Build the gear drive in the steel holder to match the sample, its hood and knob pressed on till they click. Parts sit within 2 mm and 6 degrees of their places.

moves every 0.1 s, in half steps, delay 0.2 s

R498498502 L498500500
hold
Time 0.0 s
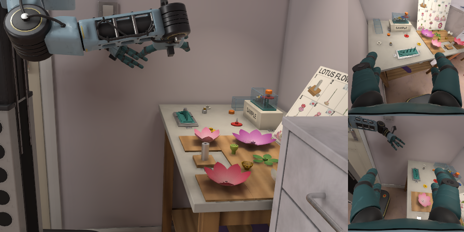C516 R495519510488533594598487518112t519434631i519566631m481566631r481434631e427509444 L465549625586545474480483403112t519566631i519434631m481434631r481566631e356509597

hold
hold
R498500500
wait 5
L502504494502506500500
L505510484506512502500
L506528468510522505500
L503546456514528507500
L494556439518534507500
L485556431520538507500
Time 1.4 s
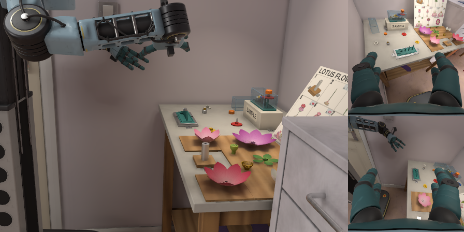C516 R495519510488533594598487518112t519434631i519566631m481566631r481434631e427509444 L466553621582548469471487405112t519566631i519434631m481434631r481566631e357510600

L487544431522538505500
L496530440520536505500
L505524452514528503500
L508522466510520503500
L507518480
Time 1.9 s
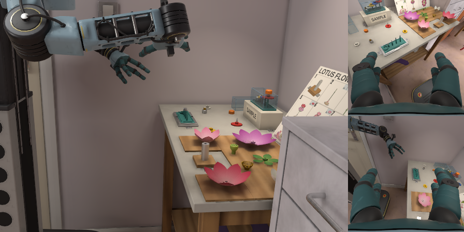C516 R495519510488533594598487518112t519434631i519566631m481566631r481434631e427509444 L465561608571556457449498414112t519566631i519434631m481434631r481566631e358511603

hold
L500504498502502500500
hold
hold
hold
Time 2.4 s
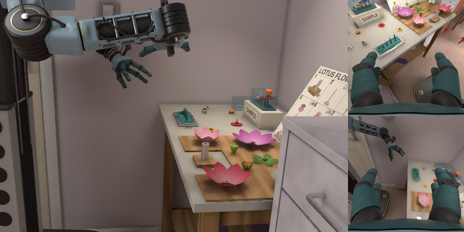C516 R495519510488533594598487518112t519434631i519566631m481566631r481434631e427509444 L466564606569557455445500416112t519566631i519434631m481434631r481566631e359512604

hold
hold
L496498502
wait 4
B500499502
B501498507
B502496514
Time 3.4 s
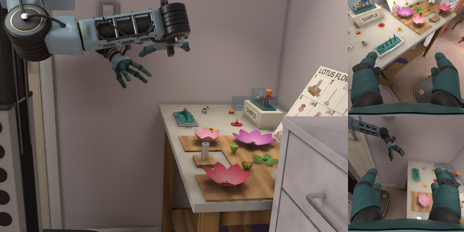C516 R495519510488533594598487518112t519434631i519566631m481566631r481434631e427509444 L465564606569557455445500416112t519566631i519434631m481434631r481566631e359512604

B502494522
B503491530
B504489538
B505486545
B505485552
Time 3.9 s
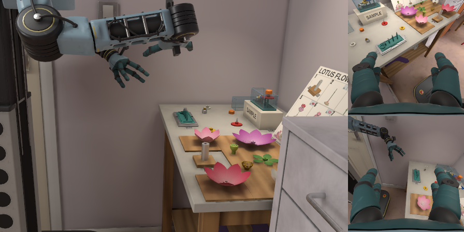C516 R499519515481533592596487525112t519434631i519566631m481566631r481434631e438509444 L462564608572557460452500413112t519566631i519434631m481434631r481566631e355512598

B506483558
B507482563
B508480569
B509478574
B509477578
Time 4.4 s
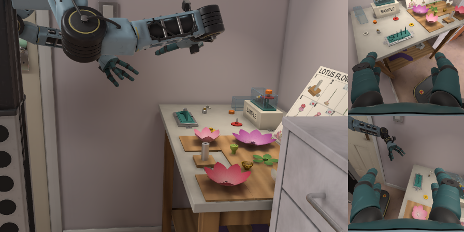C516 R506519530462533587589487544112t519434631i519566631m481566631r481434631e463509449 L452564614578557476470500405112t519566631i519434631m481434631r481566631e349512581

B510476580
B510476583
B510475586
B510475587
B511475587
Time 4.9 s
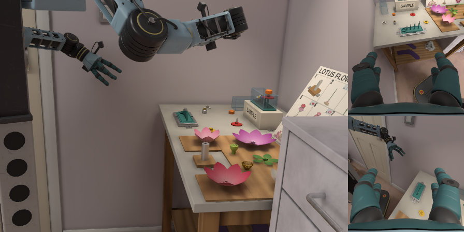C516 R512519553439533572573487567112t519434631i519566631m481566631r481434631e494509463 L436564617582557499499500400112t519566631i519434631m481434631r481566631e347512556

B511475587
B510475587
B510475585
B510476582
B509477579
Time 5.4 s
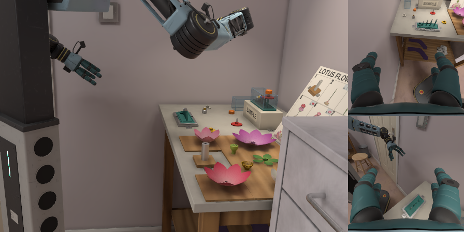C516 R511519579419533549548487587112t519434631i519566631m481566631r481434631e522509487 L418564616578557525530500405112t519566631i519434631m481434631r481566631e353512530

B509479575
B508480571
B508481566
B507482560
B506484554
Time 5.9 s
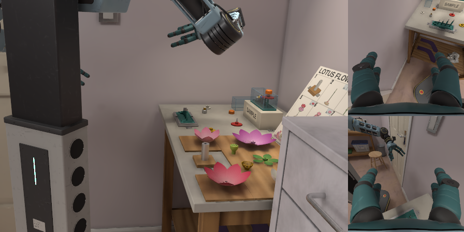C516 R503519600409533526522487597112t519434631i519566631m481566631r481434631e538509514 L403564611568558545555500417112t519566631i519434631m481434631r481566631e364512511

B505486548
B504488541
B504490533
B503492525
B502495518
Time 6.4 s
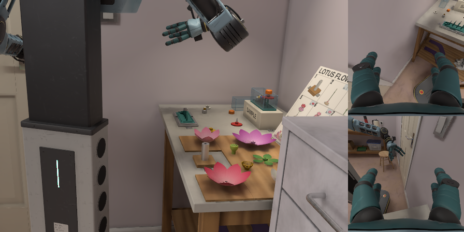C516 R495519612406533509505487599112t519434631i519566631m481566631r481434631e544509533 L395564605559558557569500428112t519566631i519434631m481434631r481566631e373512500

B501497510
hold
hold
hold
hold
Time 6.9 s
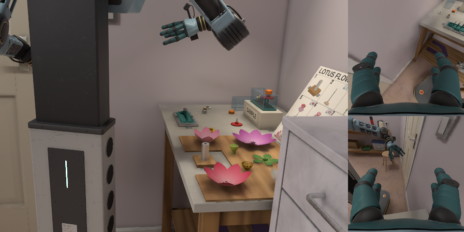C516 R493519615406533505500487599112t519434631i519566631m481566631r481434631e545509537 L393564604556557559572500431112t519566631i519434631m481434631r481566631e375512499

R498502498 L498502498
R498510498e500512500 L500512498e500512500
R498526498e500526500 L498526498e500526500
R498542498e500542500 L500544498e500542500
R500558498e498552500 L498558500e500552502
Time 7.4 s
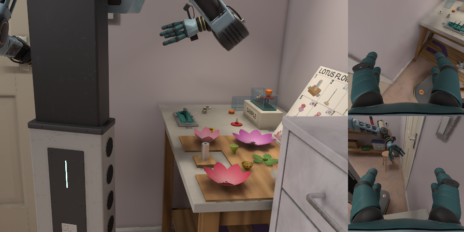C516 R493521615406533505501487599112t519434631i519566631m481566631r481434631e545511537 L393565604557557559572500431112t519566631i519434631m481434631r481566631e375513499

R500562498e498556500 L500562500e500556502
R500560498e498556500 L498560498e500556502
R498556498e500556500 L498556498e500556500
R498558498e500556500 L498558498e500556500
R498556498e500556500 L498558498e500556500
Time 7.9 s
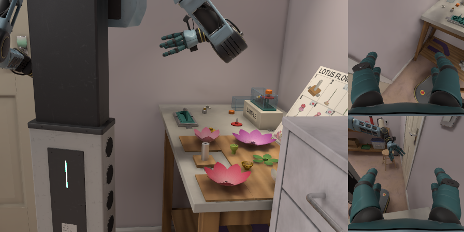C516 R493532615406533505501487599112t519434631i519566631m481566631r481434631e545521536 L393577604557557559572500431112t519566631i519434631m481434631r481566631e375524499

R498554498e500556500 L500556498e500556500
R498554498e500556500 L500554498e500556500
R498554498e500556500 L500554498e500556500
R500552498e500556500 L498552498e500556500
R500550500e502556502 L498552498e500556500
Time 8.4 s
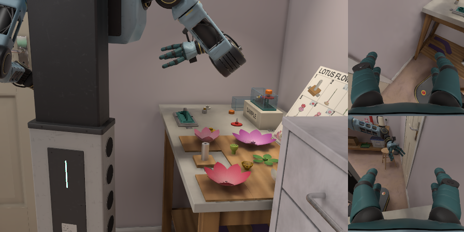C516 R493544615406533505501487599112t519434631i519566631m481566631r481434631e545533536 L393589604557557559572500431112t519566631i519434631m481434631r481566631e375535499

R498544500e502554502 L498544498e500556498
R498532498e504542502 L500532498e500542498
R498516498
hold
L498502500
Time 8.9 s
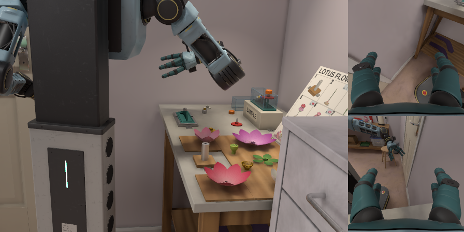C516 R493552615406533505501487599112t519434631i519566631m481566631r481434631e545542537 L393597604557558559572500431112t519566631i519434631m481434631r481566631e375545498

hold
hold
R502502500500504498500t500511500i500490500m500490500r500510500
R508506501500510498500t500512500i500488500m500488500r500512500
R514508503498516496500t500511500i500489500m500489500r500511500
R518512503498522496500t500510499i500490499m500490499r500510499
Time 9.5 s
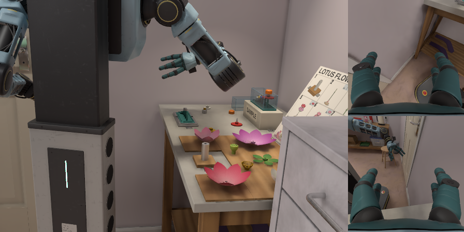C516 R493552616406533506502487599105t519440632i519561632m481561632r481439632e545542536 L393597604557557559572500431112t519566631i519434631m481434631r481566631e375545499

R522514507496528494500t500511499i500489500m500489500r500511500
R526518508497532492500t500511494i500489496m500489496r500511496
R525520510495536492500t500513487i500489490m500489490r500511490
R527524510495538492500t500516482i500485484m500485484r500515484
R527524510495538492500t500513486i500485484m500485484r500515484
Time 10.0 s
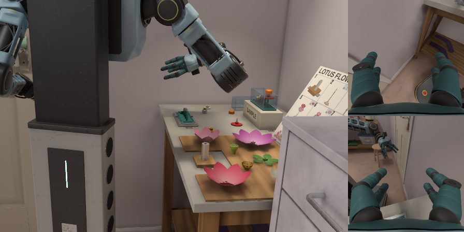C516 R497555617409537521518488598071t519458628i519545630m481545630r481455630e547542529 L393597604557557559572500431112t519566631i519434631m481434631r481566631e375545499

R527524510495538492500t500510490i500488487m500488487r500512487
R527522510495538492500t500503497i500491491m500491491r500509491
R529522510494538494500t500502498i500494495m500494495r500506495
R531522512492538493500t500503498i500498497m500498497r500502497
R533522512492538493500t500500499i500501500m500501500r500499500
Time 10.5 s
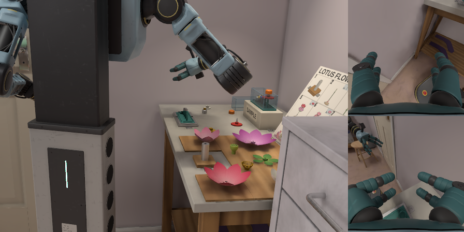C516 R503560620420543542542491590036t519474611i519526611m481526611r481474611e548541520 L393597604557557559572500431112t519566631i519434631m481434631r481566631e375545499

R535522514492538493500t500505498i500493497m500493497r500507497
R535522514492538493500t500501500i500499500m500499500r500501500
R535522514492538495500t500505497i500492496m500492496r500508496
R535522514492538495500t500499500i500501500m500501500r500499500
R535520516492538495500
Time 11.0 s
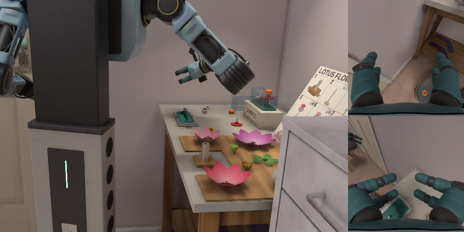C516 R511565623435549558564493577028t519477609i519522609m481522609r481478609e548539514 L393597604557557559572500431112t519566631i519434631m481434631r481566631e375545499

R535520516490538495500
R533518516490538495500i500502501m500502501r500498501
R533518514490538497500
R531516514490538497500
R531514514490538497500
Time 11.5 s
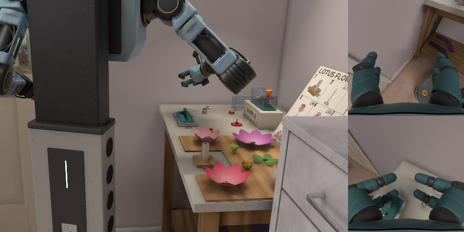C516 R518569627453554570581496558030t519477609i519523609m481523609r481477609e548539512 L393597604557557559572500431112t519566631i519434631m481434631r481566631e375545499

R529514514490538497500
R527514514490538497500
R527516512490538499500
R527518512492536499500
R525520512492532499500
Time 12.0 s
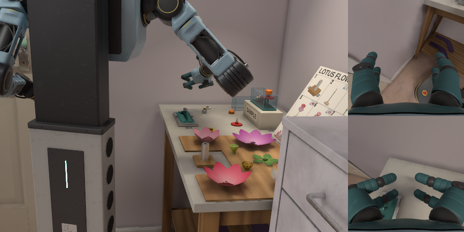C516 R525573630473560575593498535030t519477609i519523609m481523609r481477609e545542513 L393597604557557559572500431112t519566631i519434631m481434631r481566631e375545499

R521520511494528500500
R517518509494522500500
R514514507496516500500
hold
R504504500
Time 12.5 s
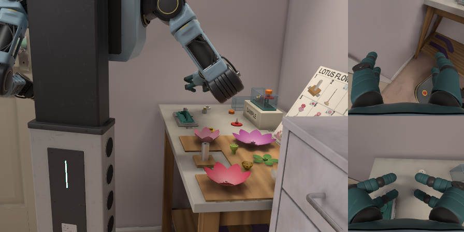C516 R530577632488564576599500516030t519477609i519523609m481523609r481477609e540547514 L393597604556557559572500431112t519566631i519434631m481434631r481566631e375545499

hold
hold
hold
R506518504
R515538509
R527558516
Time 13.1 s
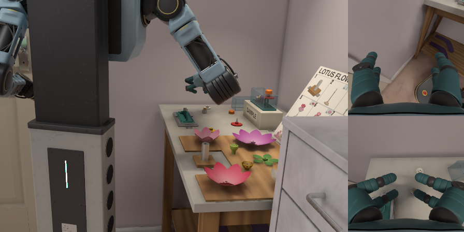C516 R531578633490564576599500514030t519477609i519523609m481523609r481477609e539548515 L393597604557557559572500431112t519566631i519434631m481434631r481566631e375545499

R535568520
R531566518
R521554511500500500500
R510534505
R504516500
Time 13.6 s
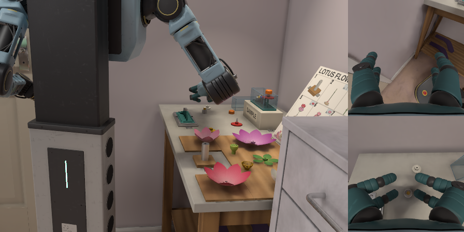C516 R537590636489564576599500514030t519477609i519523609m481523609r481477609e539549518 L393597604556558559572500431112t519566631i519434631m481434631r481566631e375545499

hold
hold
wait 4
R496498498
hold
hold
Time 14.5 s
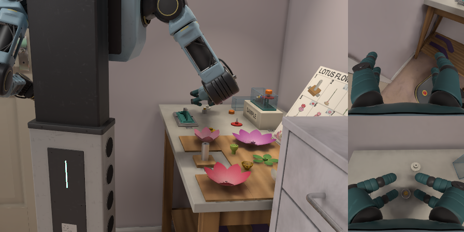C516 R537592637489564576599500514030t519477609i519523609m481523609r481477609e538549519 L393597604557557559572500431112t519566631i519434631m481434631r481566631e375545499

hold
hold
R500508500
R500518502
R500524502
R498526500
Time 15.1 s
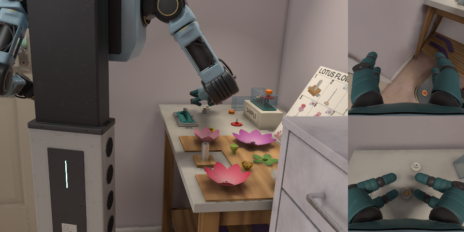C516 R537593636489564576599500514030t519477609i519523609m481523609r481477609e538549519 L393597604557557559572500431112t519566631i519434631m481434631r481566631e375545499

R498524500
R498522498t500506500i500494500m500494500r500506500
R500516498t500504500i500497500m500497500r500503500
Rt500503499i500496498m500496498r500504498
R500504500t500505500i500495500m500495500r500505500
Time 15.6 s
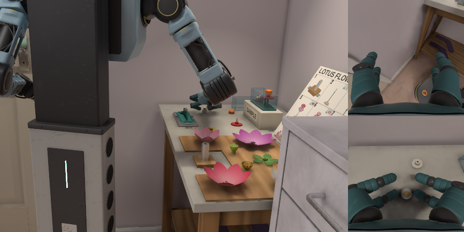C516 R537598637489564576599500514025t519479609i519521609m481521609r481479609e537550520 L393597604557557559572500431112t519566631i519434631m481434631r481566631e375545499

hold
Ri500496501r500504501
Rt500504500i500496500m500502500r500498500
Rt500501499i500498499m500497498r500503498
Rt500503497i500495496m500493495r500507495
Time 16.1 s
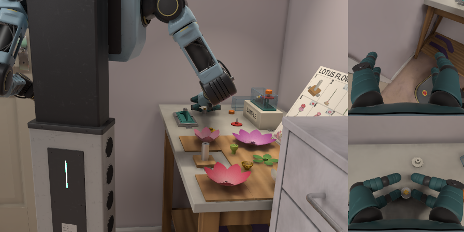C516 R537599637489564576599500514014t519485609i519515609m481517609r481483609e537550520 L393597604557557559572500431112t519566631i519434631m481434631r481566631e375545499

Rt500504496i500493494m500489493r500511493
Ri500494495m500490494r500510494
Rt500502499i500496498
Ri500499500
R498494498
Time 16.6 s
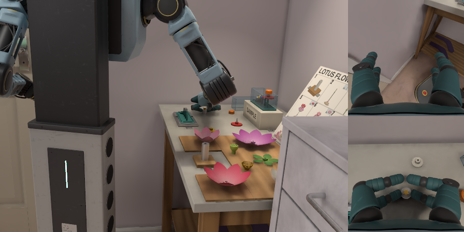C516 R537599637489564576599500514001t519490605i519507603m481516608r481484608e537550520 L393597604557557559572500431112t519566631i519434631m481434631r481566631e375545499

R498488498
R498480498e510492497
R500476500
R500478500
hold
hold
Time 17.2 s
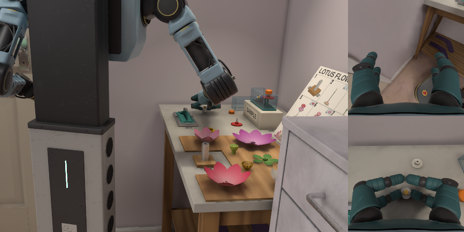C516 R537596637489564576599500514001t519490605i519507604m481516608r481484608e538549520 L393597604557557559572500431112t519566631i519434631m481434631r481566631e375545499

R498498498
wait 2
R494494498500502500500
R490488493
R475484484500506500500
R460482471500508500500
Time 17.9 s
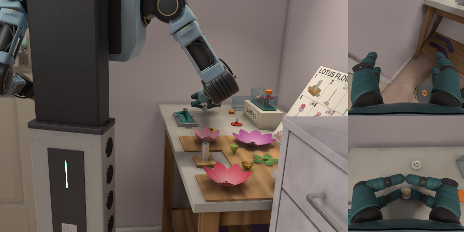C516 R537595637490564576599500513001t519490605i519507604m481516608r481484608e538549519 L393597604557557559572500431112t519566631i519434631m481434631r481566631e375545499

R439478458500512500500
R423478447500516500500m500491495
R418480440500516500500
R418486442500516500500
R429492449500514500500
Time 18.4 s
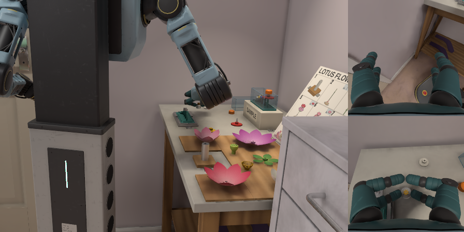C516 R527591630495564576600500507001t519490605i519507604m481516608r481484608e528553510 L393597604557557559572500431112t519566631i519434631m481434631r481566631e375545499

R443500460500512500500
R464506473500510500500
R479512485
R490510493
hold
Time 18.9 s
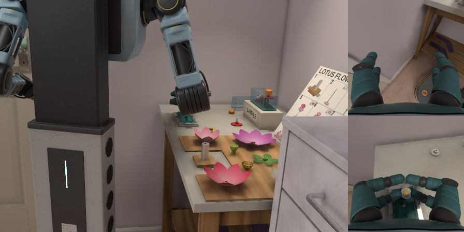C516 R515591621502564576600500498001t519490605i519507604m481516608r481484608e515556503 L393597604557557559572500431112t519566631i519434631m481434631r481566631e375545499

hold
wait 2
R500502500
R498506500
R498510500
R498512500
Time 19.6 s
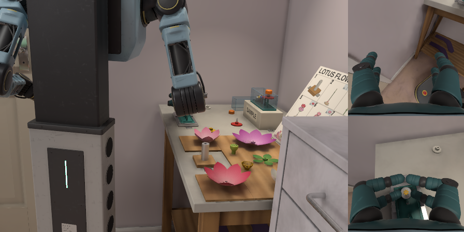C516 R514592621502565576600500497001t519490605i519507604m481516608r481484608e514556502 L393597604557557559572500431112t519566631i519434631m481434631r481566631e375545499

R500512500
R500512500
R500512500
R500510500
R500510500
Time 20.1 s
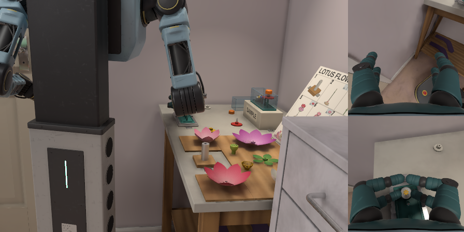C516 R514594621502565576600500497001t519490605i519507604m481516608r481484608e513556502 L393597604557557559572500431112t519566631i519434631m481434631r481566631e375545499

R500510500
hold
R500500500
hold
hold
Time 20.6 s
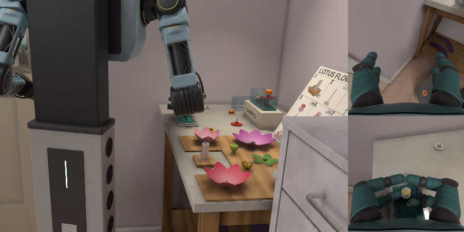C516 R514595621502564576600500497001t519490605i519507604m481516608r481484608e513556503 L393597603557557559572500431112t519566631i519434631m481434631r481566631e375545499

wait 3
Rt500499500r500509495
Rt500496502i500504502m500495497r500505497
Rt500491503i500511504m500502500r500498500
Rt500488504i500515505m500507501r500493501
Rm500507501r500493501
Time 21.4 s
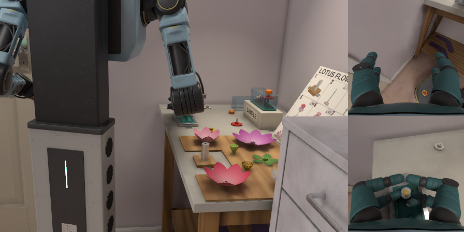C516 R514595621502565576600500497008t519486607i519511605m481516608r481483608e513556503 L393597604557557559572500431112t519566631i519434631m481434631r481566631e375545499

R498498500m500506501r500494501
Rt500498500m500503500r500497500
Rm500501500r500499500
R500500498
hold
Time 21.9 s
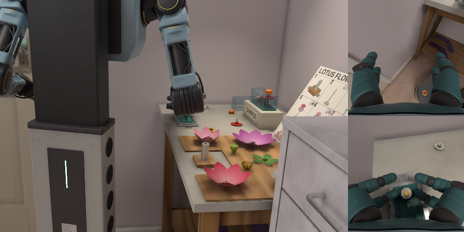C516 R514595621502565576600500497029t519477609i519523609m481523609r481476609e513556503 L393597604557557559572500431112t519566631i519434631m481434631r481566631e375545499

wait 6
R502484500m500499500r500501500
R502470502
R507456509500498500500
R515454519498496500500
R531462540498494500500
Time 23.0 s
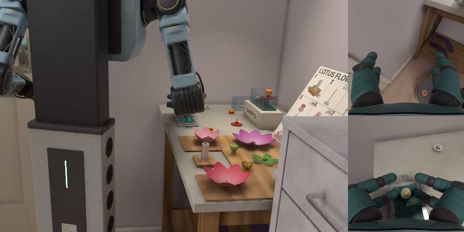C516 R514592621502565576600500497030t519477609i519523609m481523609r481477609e514556503 L393597604557557559572500431112t519566631i519434631m481434631r481566631e375545499

R546474561496492500500
R563494582494488500500
R574510595494488500500
R579520602494488500500
R581526602494488500500
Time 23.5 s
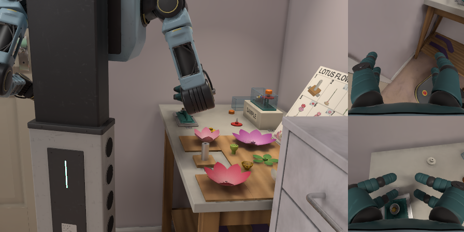C516 R523588633498567574600500503030t519477609i519523609m481523609r481477609e524556516 L393597604557557559572500431112t519566631i519434631m481434631r481566631e375545499

R578522597494488500500
R572514589496488500500
R559504572496492500500
R544500555498494500500
R528504534498496498500
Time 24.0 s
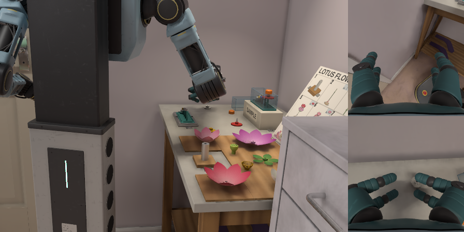C516 R538592652491570571599501512030t519477609i519523609m481523609r481477609e532552537 L393597604556558559572500431112t519566631i519434631m481434631r481566631e375545499

R515508517498496498500
R506510506
hold
hold
hold
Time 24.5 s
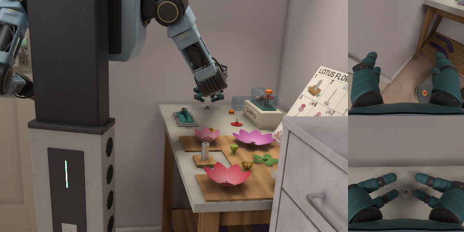C516 R542594657490571570599500514030t519477609i519523609m481523609r481477609e533549543 L393597604557557559572500431112t519566631i519434631m481434631r481566631e375545499

hold
hold
hold
R498498496
hold
R498496496
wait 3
